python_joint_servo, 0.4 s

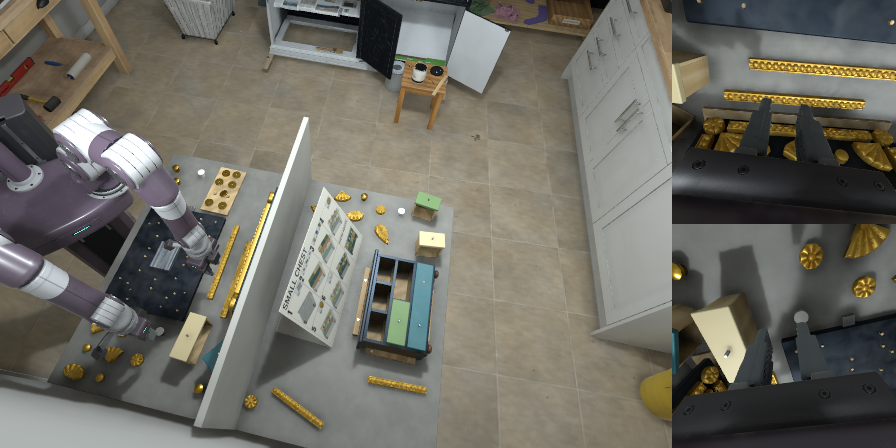R joints -35 52 21 80 0 26 -95, 424 69 151, 1 0 -100, -76 -65 -1, 30. L joints 24 37 31 111 -3 2 18, 333 311 150, -1 0 -100, -63 78 0, 30. Torso joints 917. Base. Camera 916 359 1255, -40 29 -87, 55 84 3
right.servo_j([-0.617, 0.908, 0.373, 1.388, -0.002, 0.462, -1.657])
right.gripper.move(0.030)
left.servo_j([0.420, 0.647, 0.540, 1.930, -0.060, 0.027, 0.323])
left.gripper.move(0.030)
torso.move(0.917)
base.move(0.000, 0.000, 0.000)

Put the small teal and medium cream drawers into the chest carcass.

right.servo_j([-0.617, 0.907, 0.374, 1.389, -0.002, 0.462, -1.657])
left.servo_j([0.266, 0.666, 0.450, 1.848, -0.004, 0.179, 0.244])
